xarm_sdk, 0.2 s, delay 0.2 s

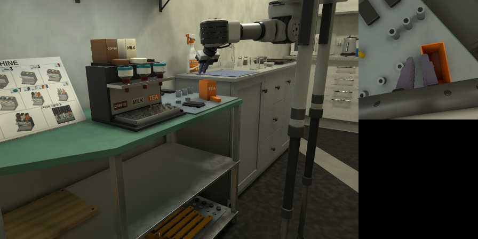R 666 -39 964, 54 -28 -80, -45 -89 1, 15. Base. Camera -131 1164 1103, 60 -75 -27, -79 -62 -3
arm.set_servo_cartesian([666.3, -39.4, 963.7, 179.0, -37.2, -26.1])
arm.set_gripper_position(113)
base.move(0.0, 0.0, 0.0)

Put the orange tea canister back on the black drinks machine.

arm.set_servo_cartesian([665.9, -46.1, 955.9, 178.7, -40.2, -28.8])
base.move(-0.1, 0.0, 0.0)
